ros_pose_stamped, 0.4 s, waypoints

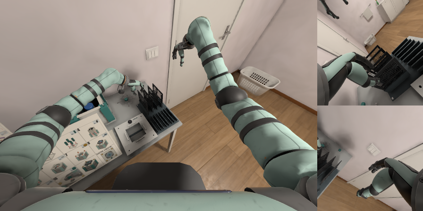R 645 -106 375, 0 -1 -100, 92 40 0, 64, tips 13 1 104, 18 77 106, 4 78 105. L 578 130 195, 4 -9 -100, -54 84 -10, 31, tips 13 -17 105, 18 -61 106, 4 -61 105. Base. Head 0 52. Camera 78 0 706, 61 0 -79, 0 -100 0
right_pose: {position: {x: 0.6455, y: -0.1065, z: 0.3746}, orientation: {x: 0.548, y: 0.836, z: -0.004, w: 0.003}}
right_gripper: {position: 0.0639}
right_thumb: {thumb_x: 0.0126, thumb_y: 0.0010, thumb_z: 0.1044}
right_index: {index_x: 0.0176, index_y: 0.0773, index_z: 0.1057}
right_middle: {middle_x: 0.0035, middle_y: 0.0776, middle_z: 0.1053}
left_pose: {position: {x: 0.5783, y: 0.1299, z: 0.1951}, orientation: {x: -0.280, y: 0.959, z: -0.048, w: 0.007}}
left_gripper: {position: 0.0313}
left_thumb: {thumb_x: 0.0128, thumb_y: -0.0172, thumb_z: 0.1047}
left_index: {index_x: 0.0181, index_y: -0.0613, index_z: 0.1056}
left_middle: {middle_x: 0.0038, middle_y: -0.0610, middle_z: 0.1054}
base: {forward: 0.0000, left: 0.0000, turn_left: 0.000}
head: {pan: -0.001, tilt: 0.899}

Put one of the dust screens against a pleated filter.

right_pose: {position: {x: 0.6455, y: -0.1067, z: 0.3745}, orientation: {x: 0.548, y: 0.836, z: -0.003, w: 0.003}}
right_gripper: {position: 0.0641}
right_thumb: {thumb_x: 0.0127, thumb_y: 0.0006, thumb_z: 0.1048}
right_index: {index_x: 0.0176, index_y: 0.0775, index_z: 0.1057}
right_middle: {middle_x: 0.0035, middle_y: 0.0778, middle_z: 0.1055}
left_pose: {position: {x: 0.5780, y: 0.1105, z: 0.1853}, orientation: {x: -0.244, y: 0.968, z: -0.050, w: 0.010}}
left_thumb: {thumb_x: 0.0127, thumb_y: -0.0172, thumb_z: 0.1047}
base: {forward: 0.0000, left: 0.0000, turn_left: 0.001}
head: {pan: -0.001, tilt: 0.897}
